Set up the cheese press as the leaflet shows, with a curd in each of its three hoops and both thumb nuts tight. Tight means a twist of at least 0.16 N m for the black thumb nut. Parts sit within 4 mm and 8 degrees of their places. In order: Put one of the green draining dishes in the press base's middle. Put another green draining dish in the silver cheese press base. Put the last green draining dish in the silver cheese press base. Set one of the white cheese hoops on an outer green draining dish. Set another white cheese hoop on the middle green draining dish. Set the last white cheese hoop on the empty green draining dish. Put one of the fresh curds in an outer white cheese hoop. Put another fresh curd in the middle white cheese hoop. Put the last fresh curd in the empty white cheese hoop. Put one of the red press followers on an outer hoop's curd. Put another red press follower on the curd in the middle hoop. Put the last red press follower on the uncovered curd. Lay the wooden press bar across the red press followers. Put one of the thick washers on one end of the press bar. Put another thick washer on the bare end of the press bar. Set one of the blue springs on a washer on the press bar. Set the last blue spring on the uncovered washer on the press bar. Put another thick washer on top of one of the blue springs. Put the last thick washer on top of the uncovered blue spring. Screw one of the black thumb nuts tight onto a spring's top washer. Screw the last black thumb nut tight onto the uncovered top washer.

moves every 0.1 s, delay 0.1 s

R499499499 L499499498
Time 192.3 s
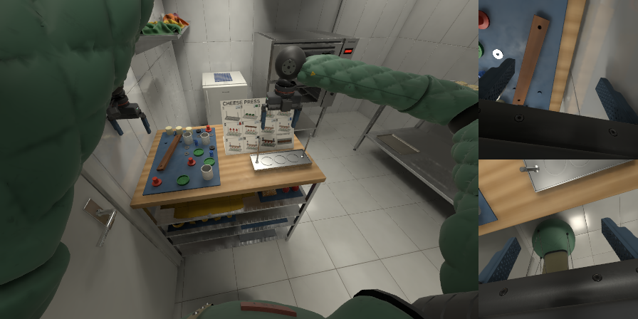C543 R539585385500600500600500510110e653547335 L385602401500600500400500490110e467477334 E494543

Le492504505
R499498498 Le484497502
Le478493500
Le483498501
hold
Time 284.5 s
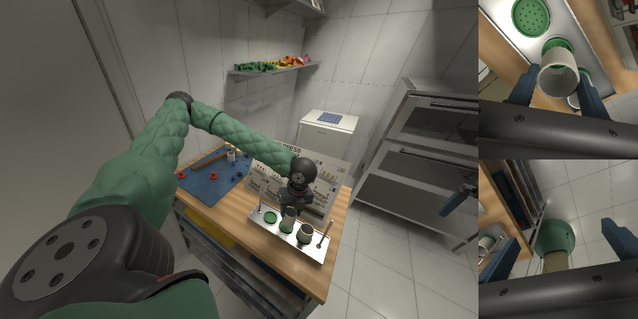C534 R642588305500600500574500433110e683551186 L550633348500600500600500508051e442544404 E542534

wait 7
L499498499
hold
hold
hold
L498507499
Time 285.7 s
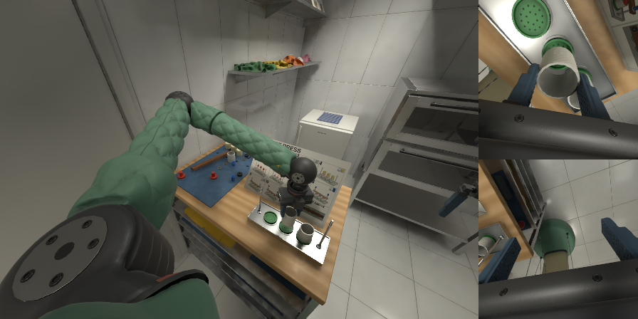C534 R642588305500600500574500433110e683551186 L550633348500600500600500508051e442544404 E542534

L498515498
L498516498e508508501
L499512499
L499508500
L499505499
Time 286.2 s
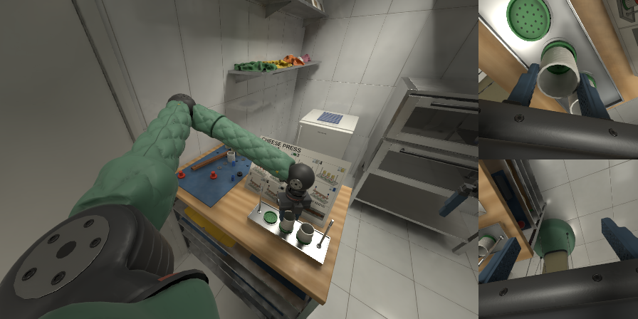C534 R642588305500600500574500433110e683551186 L550640348500600500600500508051e443547404 E542534

L499504499
L499505499
L500504500
L500503500
L499501499
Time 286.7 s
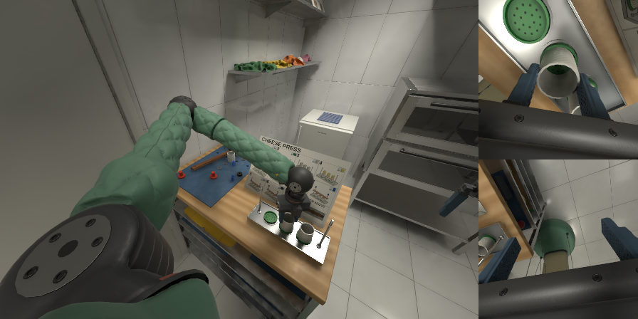C534 R642587305500600500574500433110e683551187 L550643348500600500600500508051e444549405 E542534

hold
L499499499
hold
L499499499500500500511
hold
hold
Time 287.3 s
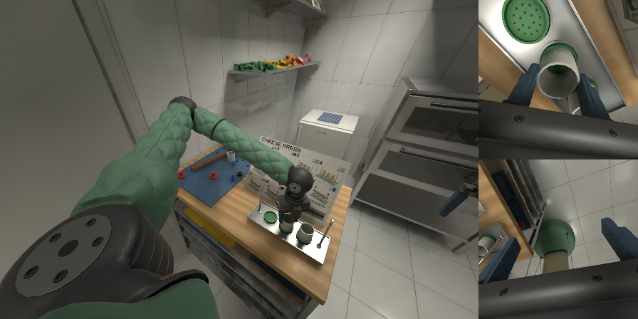C534 R642588305500600500574500433110e683551187 L550643348500600500600500508051e444549405 E542534

hold
hold
hold
L500485499
L500471499500500500504e500486499
L499456500e495478498
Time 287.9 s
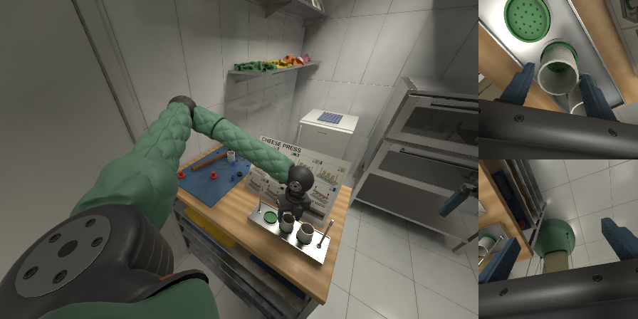C534 R642588305500600500574500433110e683551186 L550640348500600500600500508062e443548404 E542534

L498449500e493476497
L499445499e495475496
L497446501
L491451510
L483459521
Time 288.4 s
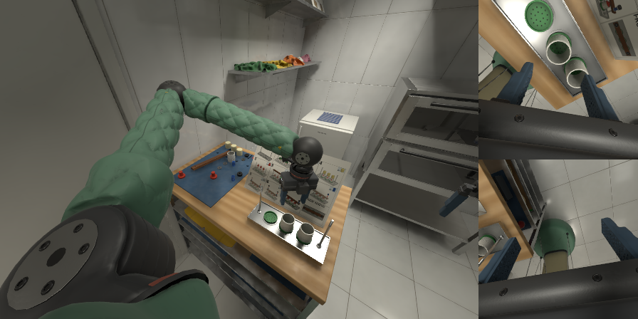C534 R642588305500600500574500433110e683551187 L549613349500600500600500507066e438535403 E542534

L475475531
L469491538e457506490
L466504541
L466509543
L467511542
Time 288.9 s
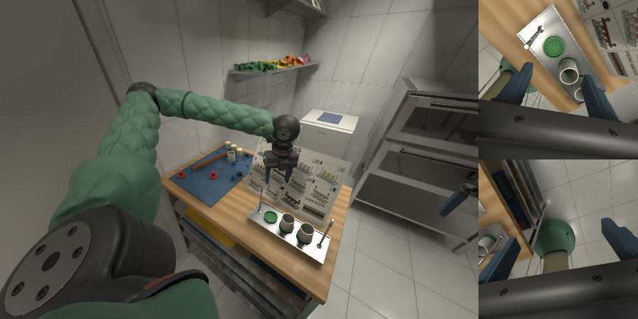C534 R642587305500600500574500433110e683551187 L535606367500600499600500507066e415535397 E542534

L467511542e464514487
L468510541e469511487
L469510542e473513488
L471511543e477511489
L473511543
